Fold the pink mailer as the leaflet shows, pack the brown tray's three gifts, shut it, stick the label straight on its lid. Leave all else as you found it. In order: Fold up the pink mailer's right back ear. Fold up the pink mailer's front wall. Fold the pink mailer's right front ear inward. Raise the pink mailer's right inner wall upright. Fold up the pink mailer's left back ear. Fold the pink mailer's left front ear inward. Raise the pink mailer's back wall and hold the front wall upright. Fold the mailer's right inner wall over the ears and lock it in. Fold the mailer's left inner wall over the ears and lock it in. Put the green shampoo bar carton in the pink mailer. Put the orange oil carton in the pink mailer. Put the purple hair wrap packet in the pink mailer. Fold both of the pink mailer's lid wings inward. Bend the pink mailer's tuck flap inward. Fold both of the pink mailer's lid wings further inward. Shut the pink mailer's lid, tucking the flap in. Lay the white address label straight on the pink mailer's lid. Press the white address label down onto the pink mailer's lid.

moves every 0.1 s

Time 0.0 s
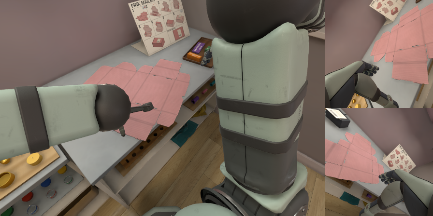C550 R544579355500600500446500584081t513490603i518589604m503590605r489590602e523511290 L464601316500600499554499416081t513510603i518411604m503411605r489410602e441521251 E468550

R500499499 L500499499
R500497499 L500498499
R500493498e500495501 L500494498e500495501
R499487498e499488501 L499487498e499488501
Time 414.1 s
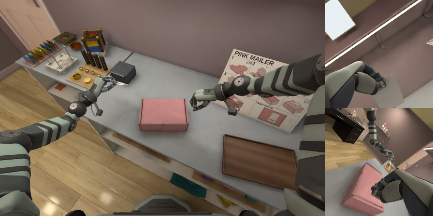C555 R536633341478598497406480527000t511534604i519540605m503541604r489542602e578541295 L443634377563545563487586451000t512465603i518458605m506457605r492463547e400598282 E500554

hold
hold
hold
Ri500501500
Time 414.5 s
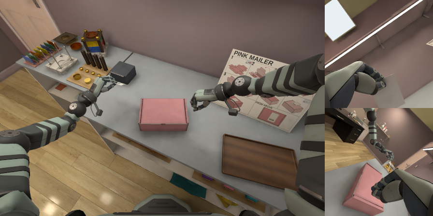C555 R535632341478598497406479527000t511534604i519540605m503541604r489542602e577541296 L442633377562545564487586451000t512465603i518458605m506457605r492463547e399598283 E500554

hold
hold
R497501504 L507498495500499500500
R493503511500501500500 L515496492500498500500
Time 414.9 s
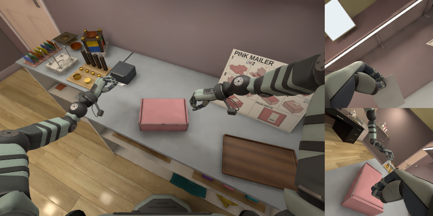C555 R534633343478598497406480528000t511534604i518540605m503541604r489542602e578541296 L444633376562545564488586451000t512465603i518458605m506457605r492463547e399598283 E500554

R488507521500502500500 L527495488499496499500
R483509529500503500500 L536494485498495498500
R481510532501503500500 L543493482498495498500
R482510531501503501500 L546492481498494499500
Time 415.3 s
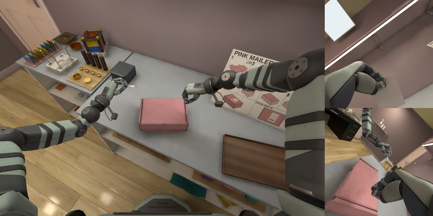C555 R527637355478598498407480531000t511534604i518540605m503541604r489542602e573550301 L460630370558545567494585448000t512465603i518458605m506457605r492463547e397594283 E500554

R486508524 L547493479498494499500
R491505515 L547494479498494498500e514509509
R496501507500501500500 L545496480498494498500e518515510
L543499481498494498500
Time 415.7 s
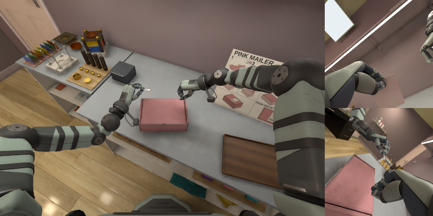C555 R523639362477597498408479532000t511534604i518540605m503541604r489542602e571557304 L479628362553547571501584445000t512465603i518458605m506457605r492463547e402597286 E500554

R500499499 L541501482499494499500
L540502483499495499500
L538503484498495498500
L533503485498495498500
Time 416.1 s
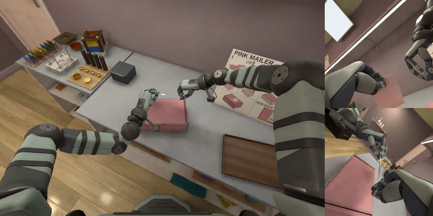C555 R523639362477597498408479533000t511534604i518540605m503541604r489542602e570557304 L495630356548547574507582443000t512465603i518458605m506457605r492463547e415605291 E500554

L525502488e524519501
R500499498 L516501492500498500500e515516497
L507500496
hold
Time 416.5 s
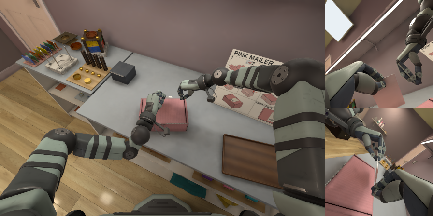C555 R523639362477597498408479533000t511534604i518540605m503541604r489542602e570557304 L501631354546548575509582443000t512465603i518458605m506457605r492463547e422611291 E500554

hold
hold
Ri500501500
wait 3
L499502499
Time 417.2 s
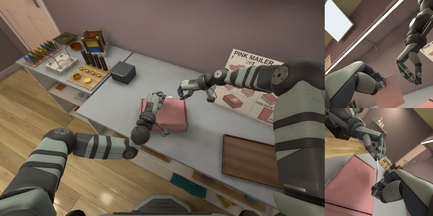C555 R523639362477597498408479533000t511534604i518540605m503541604r489542602e570557304 L501631354546548575509582443000t512465603i518458605m506457605r492463547e422611291 E500554

L500505498500500499500e501508495
L500510498500499498500e502514491
L500513498e504514492
L501514497500500499500
